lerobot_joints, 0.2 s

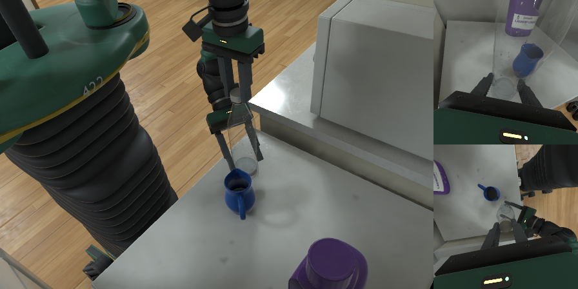R joints -24 50 32 72 -27 65 150, 460 168 270, 0 0 -100, -100 4 0, 31. L joints 43 76 18 126 134 48 -36, 463 165 54, 65 -45 -61, -56 -83 0, 64. Torso joints 811. Camera 799 -276 695, -49 51 -71, 80 58 -14
{"right_j1.pos": -24.2, "right_j2.pos": 50.5, "right_j3.pos": 32.2, "right_j4.pos": 72.0, "right_j5.pos": -27.2, "right_j6.pos": 64.9, "right_j7.pos": 150.4, "right_grip.pos": 28, "left_j1.pos": 43.3, "left_j2.pos": 76.3, "left_j3.pos": 18.5, "left_j4.pos": 125.6, "left_j5.pos": 133.6, "left_j6.pos": 47.6, "left_j7.pos": -35.5, "left_grip.pos": 58, "t1.pos": 811.2}

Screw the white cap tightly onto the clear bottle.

{"right_j1.pos": -24.1, "right_j2.pos": 50.4, "right_j3.pos": 31.9, "right_j4.pos": 72.2, "right_j5.pos": -27.0, "right_j6.pos": 64.6, "right_j7.pos": 151.4, "right_grip.pos": 0, "left_j1.pos": 43.2, "left_j2.pos": 76.3, "left_j3.pos": 18.6, "left_j4.pos": 126.1, "left_j5.pos": 135.1, "left_j6.pos": 48.4, "left_j7.pos": -36.0, "left_grip.pos": 49, "t1.pos": 811.3}
